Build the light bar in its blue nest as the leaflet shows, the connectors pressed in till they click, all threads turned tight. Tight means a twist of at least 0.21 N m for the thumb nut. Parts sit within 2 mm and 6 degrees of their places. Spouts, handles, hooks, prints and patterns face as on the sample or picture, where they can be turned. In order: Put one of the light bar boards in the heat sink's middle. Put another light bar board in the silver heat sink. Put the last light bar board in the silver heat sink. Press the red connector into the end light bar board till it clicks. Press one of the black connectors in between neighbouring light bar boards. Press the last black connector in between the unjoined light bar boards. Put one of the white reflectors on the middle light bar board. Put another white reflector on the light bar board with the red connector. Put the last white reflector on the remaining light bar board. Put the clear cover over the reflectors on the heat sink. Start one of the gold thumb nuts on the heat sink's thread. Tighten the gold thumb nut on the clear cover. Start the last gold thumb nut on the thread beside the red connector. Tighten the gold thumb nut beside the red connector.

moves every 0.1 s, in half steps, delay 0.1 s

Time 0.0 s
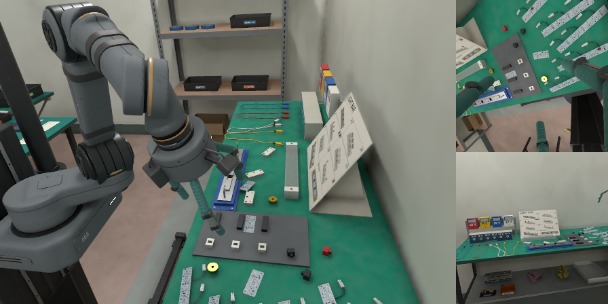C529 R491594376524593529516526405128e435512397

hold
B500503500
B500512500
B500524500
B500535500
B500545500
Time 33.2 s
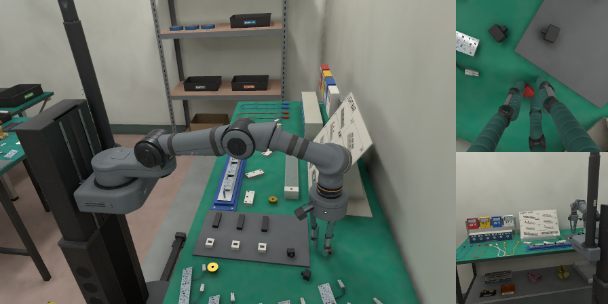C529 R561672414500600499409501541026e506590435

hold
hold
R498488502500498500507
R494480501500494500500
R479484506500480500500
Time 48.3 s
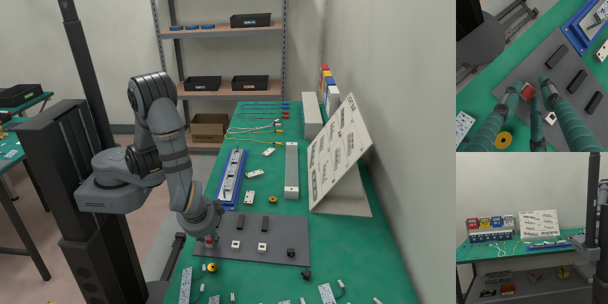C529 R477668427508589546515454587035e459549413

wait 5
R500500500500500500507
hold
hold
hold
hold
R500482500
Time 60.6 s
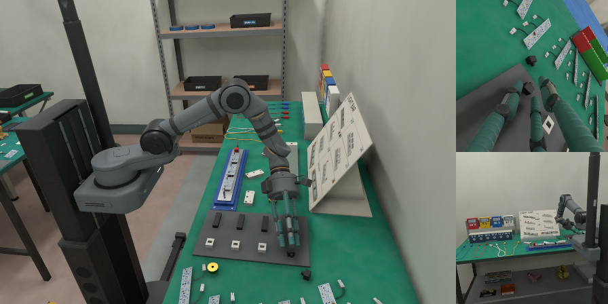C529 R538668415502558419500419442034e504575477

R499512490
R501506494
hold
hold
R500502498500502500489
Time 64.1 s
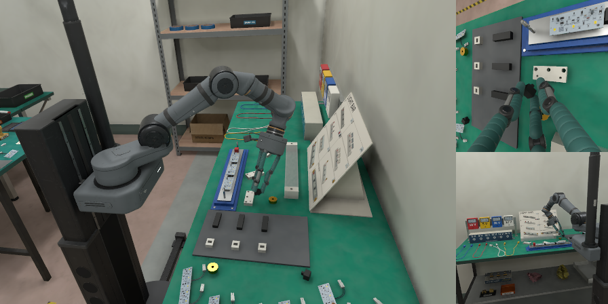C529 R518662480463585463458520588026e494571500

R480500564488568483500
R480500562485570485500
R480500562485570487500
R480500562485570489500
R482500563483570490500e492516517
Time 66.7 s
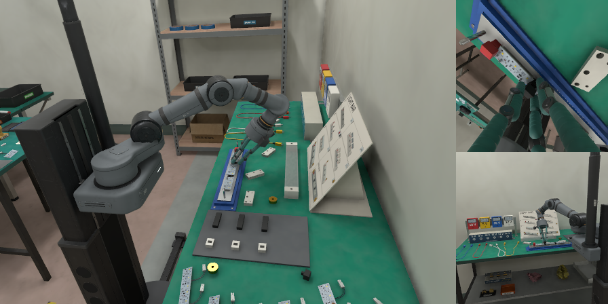C529 R502665531444582511581557486025e490583513

R502512500
hold
hold
hold
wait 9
R502506500500498498506
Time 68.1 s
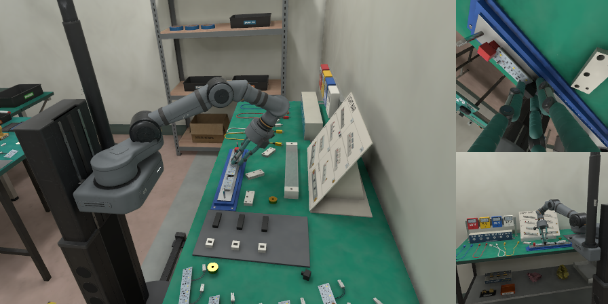C529 R502666531443582510580558485025e490584513

R502500500
hold
R502498500
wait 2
R500500500
R500504500
hold
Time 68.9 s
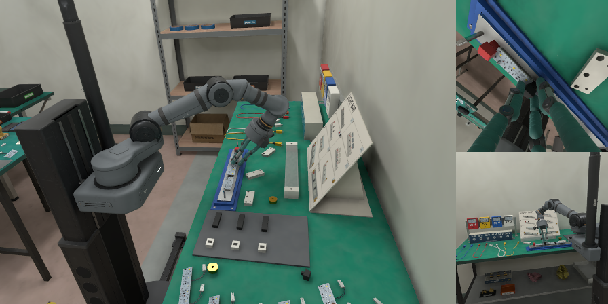C529 R502666531444582510581557486025e490583513

hold
R500502500500500500510
R500500500500500500507
hold
R500500500
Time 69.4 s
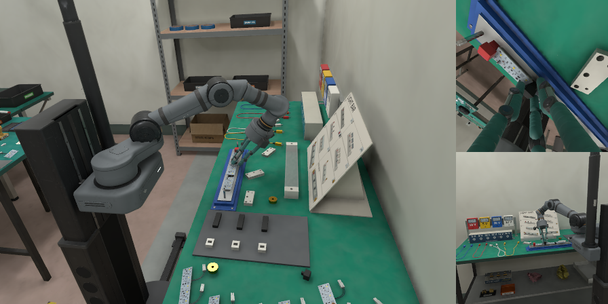C529 R502666531444582510581557486029e490583513

hold
hold
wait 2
R500486500
R500472498
R503474486504494496500
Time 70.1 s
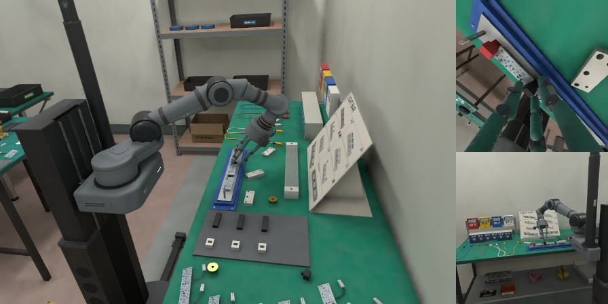C529 R502664531444582510581557486032e490582513

R509486469509484495507
R518494441515472489500
R526498418523462486500
R529498404528454485500
R532500401526450482500
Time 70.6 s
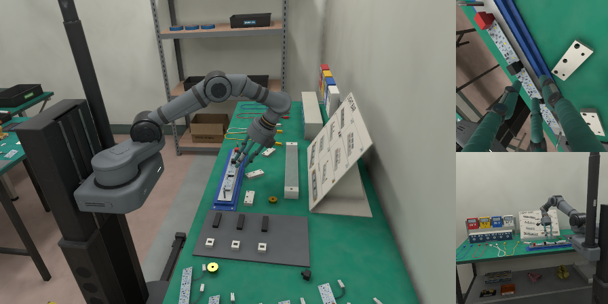C529 R506661517449586510586549514039e489576506

R532500401524448482500
R530500400524448484500
R530498400522448484500e501490448
R532500399522446484500
R532498401520446484500
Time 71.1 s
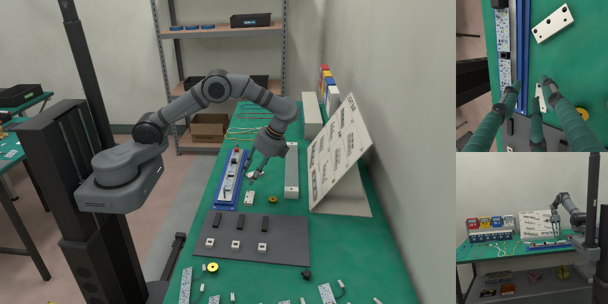C529 R515660489460591507572527563039e490571491

R532500401518446484500
R530500400518444484500
R530500402516444483500
R532498401516444483500
R529500402513444485500
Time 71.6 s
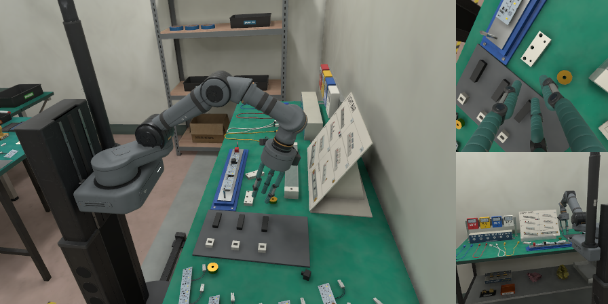C529 R523660462471596505532505595039e492568475

R530500400511444485500
R532500401509444485500
R532504399509442485500
R530508400509442485500e504516438
R530512400508442485500
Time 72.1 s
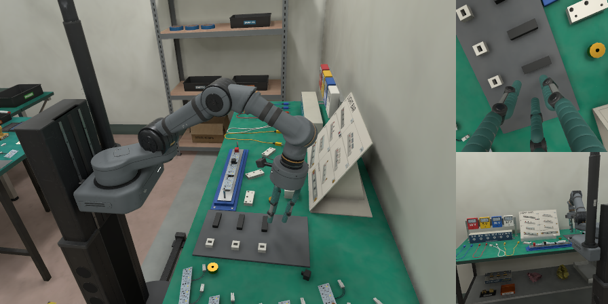C529 R531661434482598503479493597039e494568457

R530516400504442484500
R532518401504442484500
R532518401503442486500
R529518404501444486500
R529518412499450486500
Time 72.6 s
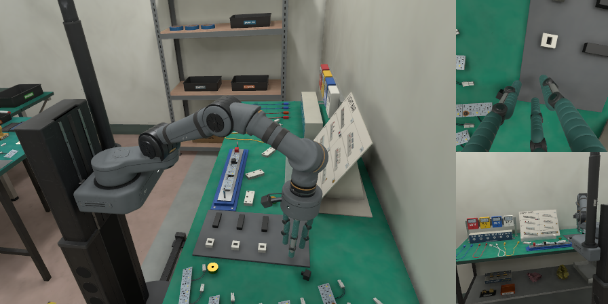C529 R539665407494600501430495571039e496574438

R520512436499462490500
R514508461499476494500
R508504485498490496500
hold
hold
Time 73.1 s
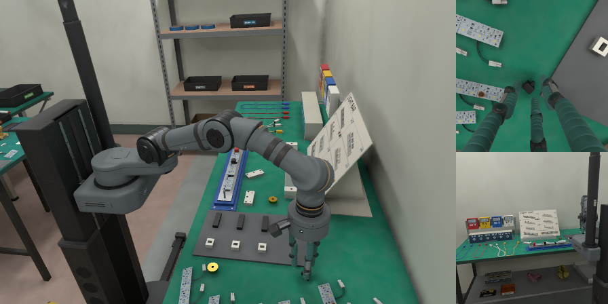C529 R543668394500600500414500552039e496580427

hold
R500508500
R502516500
R500520500
R500518500
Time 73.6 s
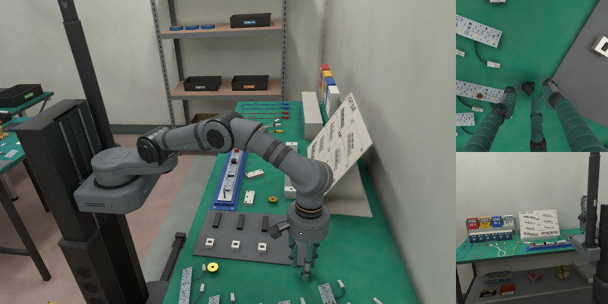C529 R543670394500600499415500552039e496580427

R500512500
hold
hold
R500498500500502500483
hold
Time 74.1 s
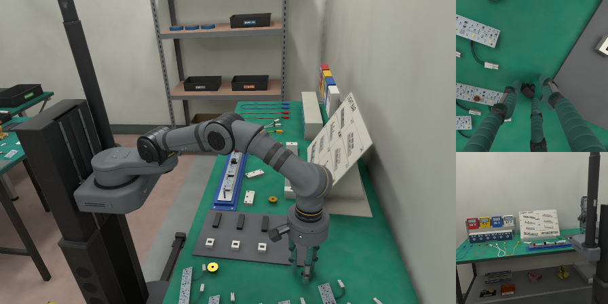C529 R543672394500600499415501552039e497581427

hold
hold
hold
hold
hold
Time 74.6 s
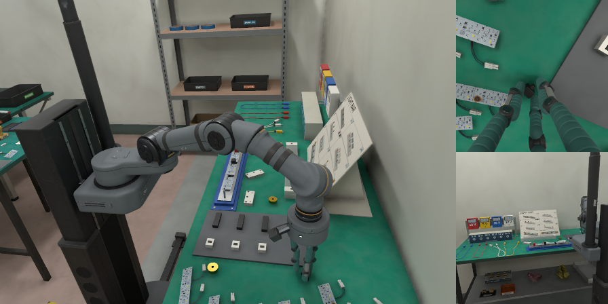C529 R543672394500600499415501553026e497581427

R500500500500500500507
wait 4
R500490502
R499480508500504500500
R494482525500518500500
R488492545500534500500e492482543
R484498567500548500500
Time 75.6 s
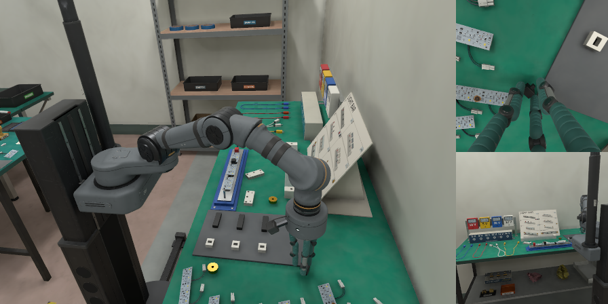C529 R542669398501600499420501561026e496578429

R480500580500560502500
R478500586500564502500
R477500588500566502500
R478498586500566500500
R478498580502562500500
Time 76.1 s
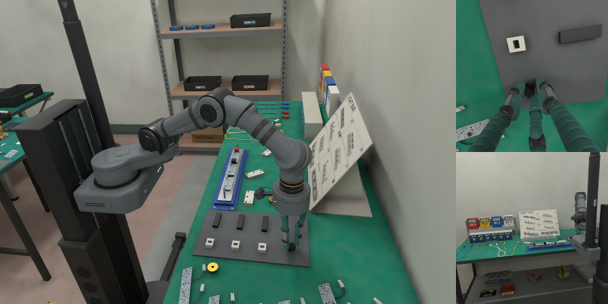C529 R537669420501600499467501594026e491572448

R482500567502550502500
R487502549502538502500
R496506526500520500500
R499510508500508500500
R500510502
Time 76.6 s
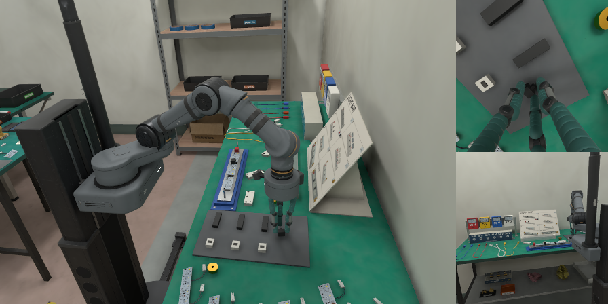C529 R534669434501600499501501600026e487568460

hold
hold
R500502500500498500510
hold
hold
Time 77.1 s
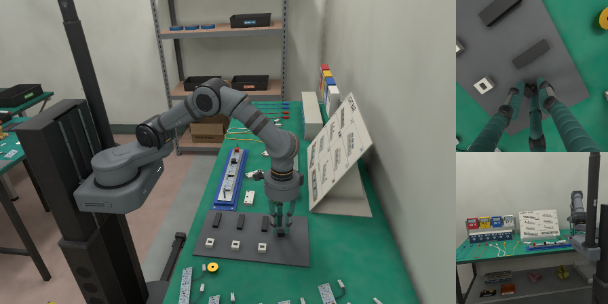C529 R533670434500600499502501600029e488569460

hold
hold
hold
R500496496508500501500
R501490494518500500500
R499486488534500499500
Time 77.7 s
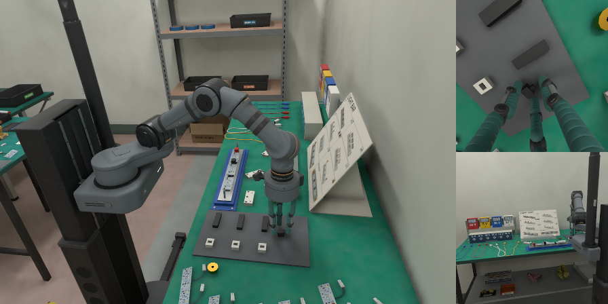C529 R533670434500600501501499600036e488569458

R500482484548500501500e511524403
R500482480558500500500e516540377
R502484480564500498500e515558365
R500490480566502498500
R500498482566502498500
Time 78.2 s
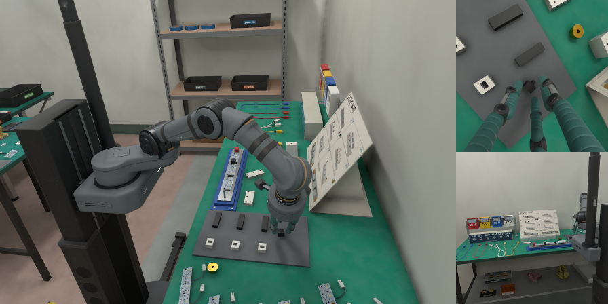C529 R533666430500590544501456590036e491577432

R502502484562500498500
R502504484557500497500
R499504490540502498500
R497502494526502499500
R500500502
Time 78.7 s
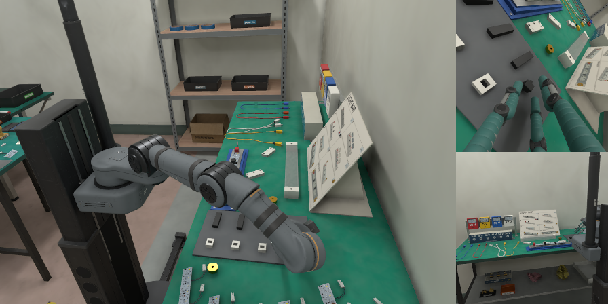C529 R533666425500557582501418557036e492604402

hold
hold
hold
R500504502
R499510508502502500500
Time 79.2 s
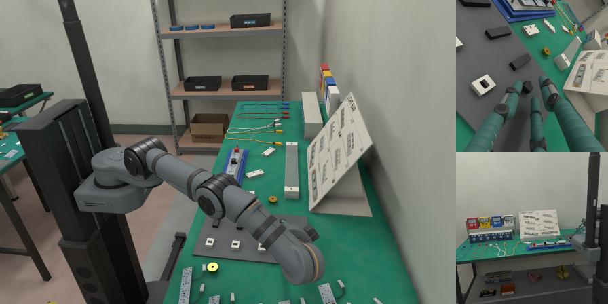C529 R533666425501552585501415552036e491609399

R501516514
R500520516500502500500
R501516514
R499512510
hold
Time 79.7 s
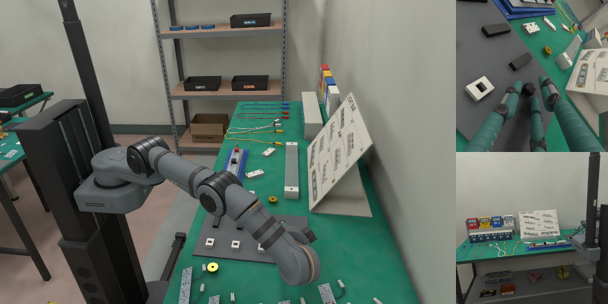C529 R533670429502552586501414551036e492608402

R500502500
hold
R500502500500500500487
hold
hold
hold
